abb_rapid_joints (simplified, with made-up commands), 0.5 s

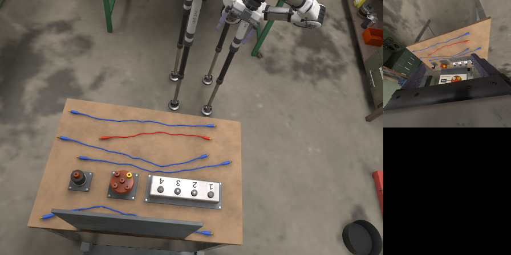R joints -69 105 33 131 52 92 -63, 503 -74 436, 31 -35 -88, 32 91 -25, 110. Torso joints 649. Base. Camera 1329 -426 1256, -43 17 -88, 6 98 16
MoveAbsJ [-69.0,104.9,33.3,131.5,52.0,92.4,-63.4], v10, fine, tool0;
g_MoveTo 110.0;
Set_torso [649.4];
Set_base [0.0,0.0,0.0];

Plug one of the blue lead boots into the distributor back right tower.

MoveAbsJ [-68.9,105.1,33.4,131.4,52.0,92.3,-63.4], v150, fine, tool0;
Set_base [35.5,-45.2,-1.1];
